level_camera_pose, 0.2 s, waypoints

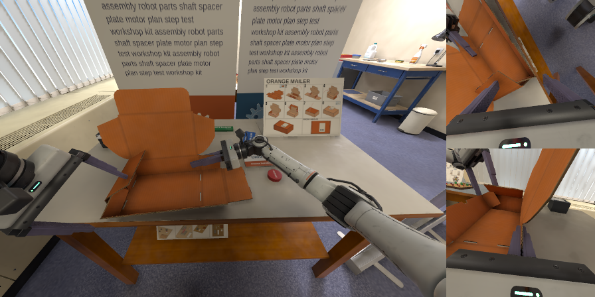R -111 383 428, -96 24 -12, -12 0 99, 2. L -299 327 227, 17 90 41, -33 44 -83, 122. Base. Head -15 36. Camera 1226, 0 59 81, 100 0 0
R472596357404524488488500599002 L425582307517590541467544417122 B500500500 E500500

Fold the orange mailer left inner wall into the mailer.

R472597357404524489489500599000 L428584309516589542468545416086
